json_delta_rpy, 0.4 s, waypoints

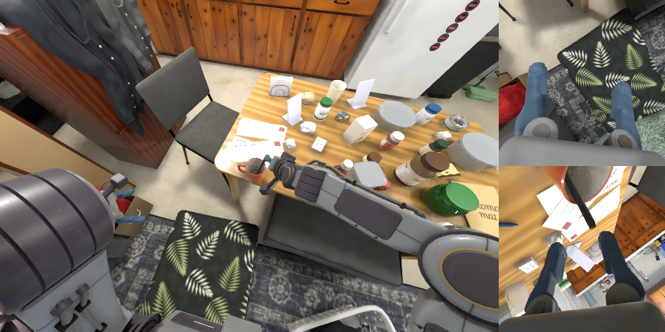R 514 0 171, 60 33 -73, 3 90 44, 36. L 258 351 215, 35 -13 -93, -68 -72 -15, 72. Base. Camera 222 15 672, 45 11 -89, 24 -97 0

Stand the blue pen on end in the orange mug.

{"right": {"position": {"x": -0.4, "y": -40.7, "z": -21.3}, "rotation": {"roll": 20.8, "pitch": 16.8, "yaw": -23.4}}}
